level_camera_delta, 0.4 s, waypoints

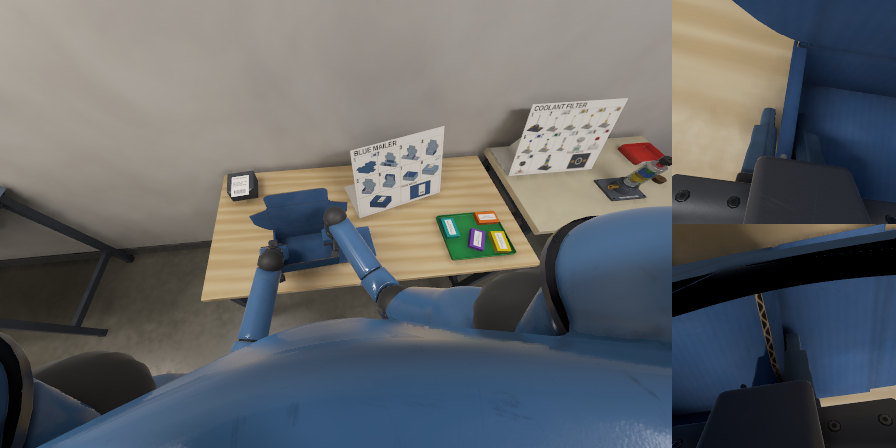R -4 847 385, 0 100 0, 98 0 18, 6. L -240 830 371, -18 80 58, 98 10 17, 17. Base. Head -10 60. Camera 862, 0 87 50, 100 0 0

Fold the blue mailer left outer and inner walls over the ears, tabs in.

R500509499499500500494 L499519503503499502513 B500500500 E501500
